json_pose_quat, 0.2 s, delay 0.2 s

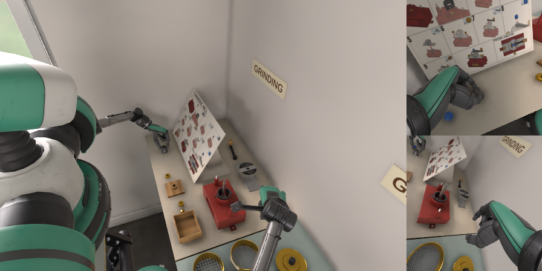R 542 -34 219, 9 14 -99, 49 86 17, 24, tips 15 19 124, 16 74 125, 6 43 74, -10 40 66, -21 39 59. L 320 586 37, 1 -41 -91, -100 0 -1, 10, tips 15 -29 124, 16 -64 126, 6 -44 74, -10 -40 66, -21 -39 60. Base. Camera 220 -404 906, 24 73 -64, 94 -33 -2
{"right": {"position": [0.542, -0.034, 0.219], "rotation": [0.026, 0.256, 0.963, 0.081], "gripper": 0.024, "thumb": [0.015, 0.019, 0.124], "index": [0.016, 0.074, 0.125], "middle": [0.006, 0.043, 0.074], "ring": [-0.010, 0.040, 0.066], "little": [-0.021, 0.039, 0.059]}, "left": {"position": [0.320, 0.586, 0.037], "rotation": [0.143, 0.690, -0.694, 0.151], "gripper": 0.010, "thumb": [0.015, -0.029, 0.124], "index": [0.016, -0.064, 0.126], "middle": [0.006, -0.044, 0.074], "ring": [-0.010, -0.040, 0.066], "little": [-0.021, -0.039, 0.060]}, "base": [0.000, 0.000, 0.000]}

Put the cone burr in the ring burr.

{"right": {"index": [0.015, 0.074, 0.125], "ring": [-0.010, 0.040, 0.065]}, "left": {"gripper": 0.000, "thumb": [0.016, -0.040, 0.121], "index": [0.018, -0.052, 0.122], "middle": [0.006, -0.044, 0.071], "ring": [-0.010, -0.040, 0.063], "little": [-0.021, -0.039, 0.057]}}
